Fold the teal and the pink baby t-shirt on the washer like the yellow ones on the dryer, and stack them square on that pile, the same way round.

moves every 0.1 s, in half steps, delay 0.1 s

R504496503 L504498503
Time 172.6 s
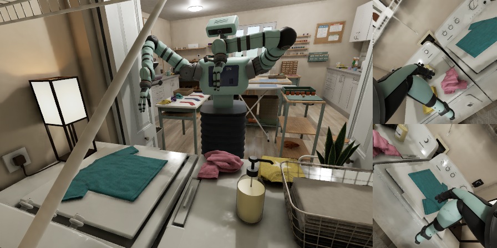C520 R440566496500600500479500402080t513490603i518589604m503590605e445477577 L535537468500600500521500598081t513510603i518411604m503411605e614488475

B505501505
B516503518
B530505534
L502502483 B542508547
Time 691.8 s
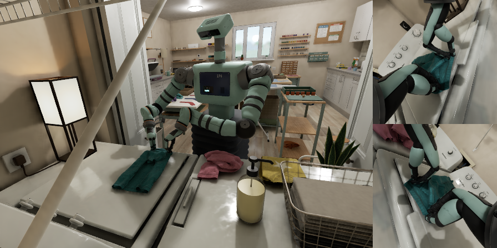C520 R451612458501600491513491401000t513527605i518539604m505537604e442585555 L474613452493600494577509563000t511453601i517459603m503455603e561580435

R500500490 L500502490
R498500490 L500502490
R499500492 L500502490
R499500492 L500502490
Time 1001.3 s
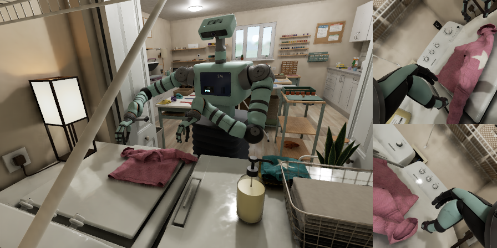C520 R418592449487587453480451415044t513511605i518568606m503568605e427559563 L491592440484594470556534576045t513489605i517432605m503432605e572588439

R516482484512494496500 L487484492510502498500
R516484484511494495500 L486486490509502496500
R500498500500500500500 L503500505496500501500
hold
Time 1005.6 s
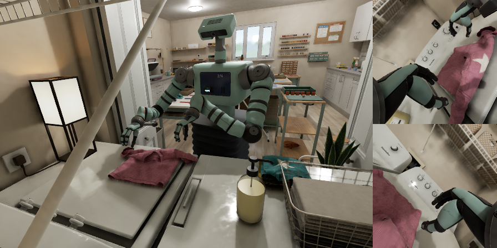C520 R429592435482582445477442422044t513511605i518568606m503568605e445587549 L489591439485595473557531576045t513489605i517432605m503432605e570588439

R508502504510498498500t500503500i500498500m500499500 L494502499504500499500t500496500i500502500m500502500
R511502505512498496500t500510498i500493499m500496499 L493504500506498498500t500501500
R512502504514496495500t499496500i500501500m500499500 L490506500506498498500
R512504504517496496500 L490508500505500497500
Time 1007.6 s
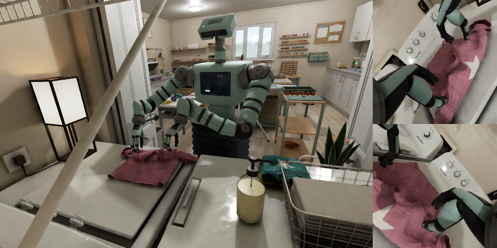C520 R439600439498600491484491402039t513513605i518565605m503565605e435574538 L478600438496600494556507583039t513487604i517435605m503434605e561585441

R503498501 L503498501
R501502502 L501502502
R502506503 L501508502
R504512502 L501512502
R503514501 L501514502
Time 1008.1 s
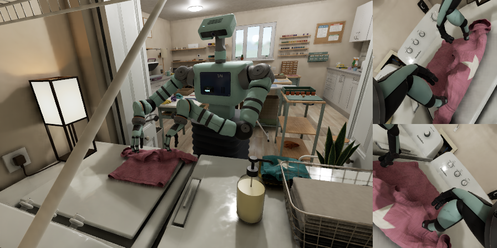C520 R439601440498600491484491402039t513513605i518565605m503565605e435574538 L478601438496600494556507583039t513487604i517435605m503434605e561585441

R501516502 L499516503
R501516502 L498518501
R504516502 L498518501
R504516502 L501516502
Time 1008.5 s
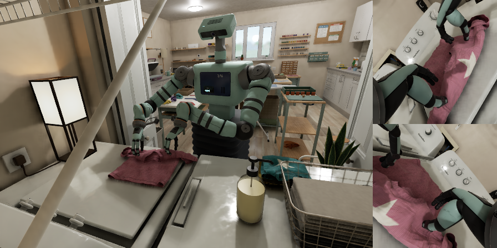C520 R438605440498600491484491402039t513513605i518565605m503565605e436576539 L477605438496600494556507583039t513487604i517435605m503434605e562585441

R501512502 L501512502501502502500
R501508502 L501510502
hold
hold
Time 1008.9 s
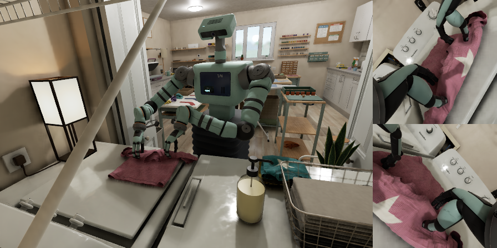C520 R438609440498600491484491402039t513513605i518565605m503565605e437577540 L477609439496600495557507582039t513487604i517435605m503434605e562585441

hold
Rt500506500i500495500m500495500 Lt500495500i500505500m500505500
R503498501
Rt500506500i500495500m500495500 Li500505500m500505500
Rt500505500i500495500m500495500 Lt500496500i500505500m500505500
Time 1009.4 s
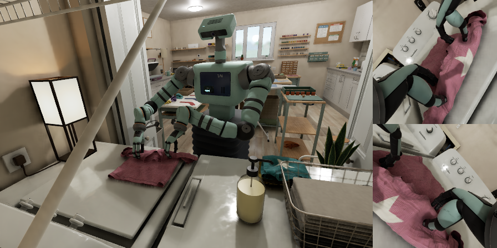C520 R438609440498600491484491402032t513517605i518562605m503562605e437577540 L477609439496600495557507582033t513484605i517438605m503438605e562585441

R504496502t500505500i500495500m500495500 Lt500496500i500505500m500505500
Rt500505500i500495500m500495500 Lt500496500i500505500m500505500
Rt500505500i500495500m500495500 Lt500495500i500505500m500505500
Rt500504500i500495500m500495500 Lt500495500i500505500m500505500
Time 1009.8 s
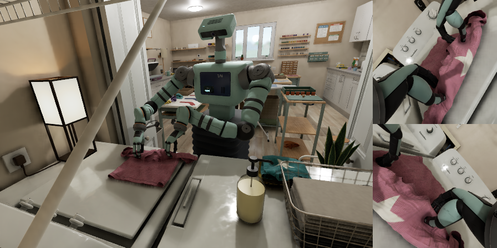C520 R439609440498600491484491402020t513523605i518556605m503556605e437577540 L477609439496600495557507582023t513479605i517444605m503444605e562585441

Rt500505500i500495500m500495500 Lt500495500i500505500m500505500
Rt500505500i500495500m500495500 Lt500495500i500505500m500506500
Rt500505500i500495500m500495500 Lt500495500i500505500m500506500
Rt500505500i500495500m500495500 Lt500495500i500506500m500506500
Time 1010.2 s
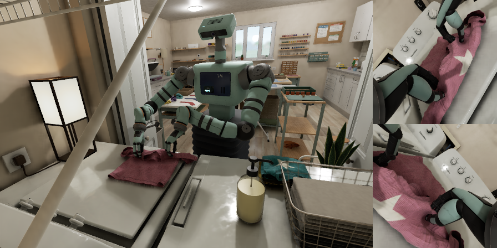C520 R439609440498600491484491402009t513528605i518550605m503550605e437577540 L477609439496600495557507582011t513474605i517450605m503450606e562585441

Rt500506500i500494500m500495500 Lt500495500i500506500m500506500
Rt500506500i500494500m500495500 Lt500494500i500506500m500506500
Rt500507500i500493499m500494500 Lt500494499i500507498m500507499
Rt500509499i500492498m500494500 Lt500493500i500507498
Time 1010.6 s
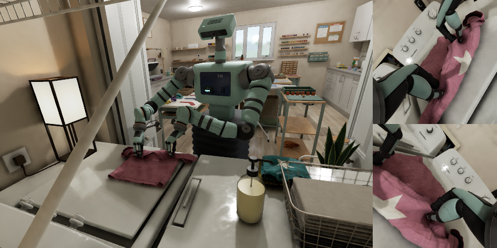C520 R439609440498600491484491402001t513532606i518546606m503545606e437577540 L477609439496600495557507582001t513469605i518455606m503457606e562585441

Rt500510497i499493498m500497498 Lt500493499i500504499m500503499
Rt501522493i498487495m501492496 Lt501485495i499509496m501505497
Rt503531488i497482492m501490494 Lt502476490i498515493m501509495
Rt503533486i497480490m501489494 Lt503471486i497519490m501511494
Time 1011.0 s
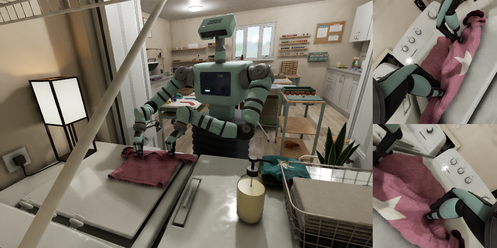C520 R439609440498600491484491402000t513532606i519543606m503543606e437577540 L477609439496600495557507582000t513469606i518457606m503459606e562585441

Lt503471487i497519491
L504498502
hold
Lm501509495
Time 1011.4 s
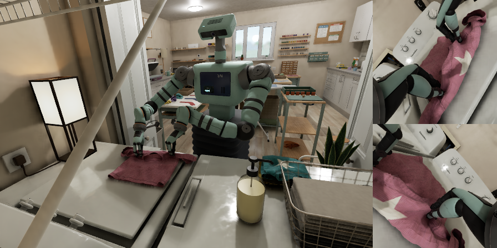C520 R439609440498600491484491402000t513533606i518543606m502540606e437577540 L477609439496600495557507582000t513470606i518458605m504461606e563585441

hold
R502498503
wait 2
R504496502 L502498503
L504498502498498501500
